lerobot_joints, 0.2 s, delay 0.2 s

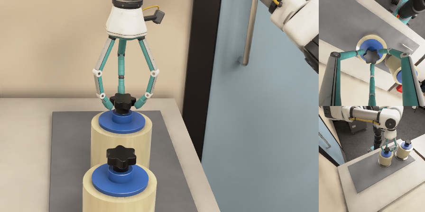R joints 137 48 -121 99 -63 88 132, 501 -201 1058, 0 0 -100, -2 100 0, 52, tips 0 -32 199, 28 15 199, -28 18 199. Torso joints 289. Base. Camera 604 780 1524, -16 -89 -43, -99 15 7
{"j1.pos": 136.9, "j2.pos": 47.6, "j3.pos": -121.3, "j4.pos": 99.3, "j5.pos": -63.5, "j6.pos": 87.8, "j7.pos": 132.5, "grip.pos": 30, "thumb_x.pos": 0.0, "thumb_y.pos": -32.5, "thumb_z.pos": 198.8, "index_x.pos": 28.2, "index_y.pos": 14.9, "index_z.pos": 199.1, "middle_x.pos": -28.2, "middle_y.pos": 18.0, "middle_z.pos": 199.4, "t1.pos": 289.1, "forward.pos": 0.0, "left.pos": 0.0, "turn_left.pos": 0.0}

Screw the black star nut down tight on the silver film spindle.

{"j1.pos": 131.8, "j2.pos": 49.2, "j3.pos": -114.2, "j4.pos": 99.4, "j5.pos": -66.9, "j6.pos": 91.1, "j7.pos": 76.7, "grip.pos": 37, "thumb_x.pos": 0.0, "thumb_y.pos": -38.4, "thumb_z.pos": 198.8, "index_x.pos": 32.6, "index_y.pos": 18.2, "index_z.pos": 199.1, "middle_x.pos": -33.1, "middle_y.pos": 19.9, "middle_z.pos": 199.3, "t1.pos": 290.2, "forward.pos": 0.1, "left.pos": -0.2, "turn_left.pos": 0.0}
